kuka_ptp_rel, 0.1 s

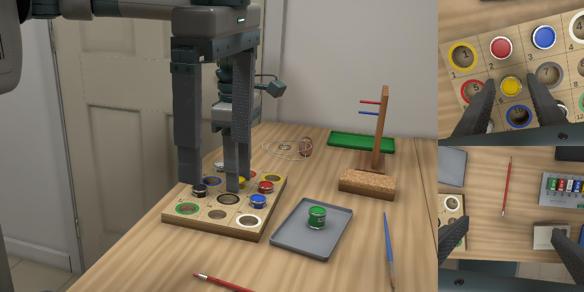R joints 93 19 -80 74 -90 102 -125, 708 -101 216, 0 0 -100, 0 -100 0, 128. L joints 87 36 -98 101 82 -79 67, 621 178 35, 6 0 -100, 1 -100 0, 50. Torso joints 704. Camera 905 -518 403, -40 84 -37, 90 43 1

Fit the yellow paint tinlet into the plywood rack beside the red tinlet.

L: PTP_REL {A1 0.90, A2 0.28, A3 0.53, A4 0.55, A5 0.87, A6 -0.92, A7 0.07}
